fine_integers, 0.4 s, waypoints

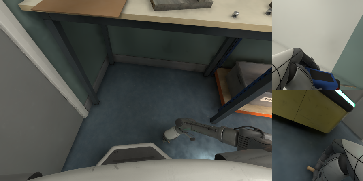R 319 -259 10, 0 0 -100, -23 97 0, 0, tips 18 42 123, 20 59 124, 7 47 73, -11 44 65. L 726 -33 1169, 62 51 -59, -74 15 -65, 35, tips 14 -24 133, 23 -75 136, 7 -75 136, -13 -67 132. Base. Head -5 56. Camera 124 -8 990, 56 -5 -83, -9 -100 0
31856,-25850,987,-3693,31170,0,0,1824,4215,12257,1963,5897,12422,689,4686,7273,-1087,4371,6472,72556,-3255,116878,-16100,15087,-1422,3480,1431,-2409,13309,2338,-7485,13617,685,-7534,13638,-1268,-6728,13154,0,0,0,-889,9758

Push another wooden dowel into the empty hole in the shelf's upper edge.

31838,-25834,2617,-3680,31175,6,0,1919,4778,12046,2038,5389,12191,691,4791,6954,-1088,4530,6158,72502,-3266,116972,-16100,15082,-1426,2005,2831,-8310,9808,2169,-3882,12026,541,-5368,12770,-1157,-6091,12950,16,-6,-1,-884,9757
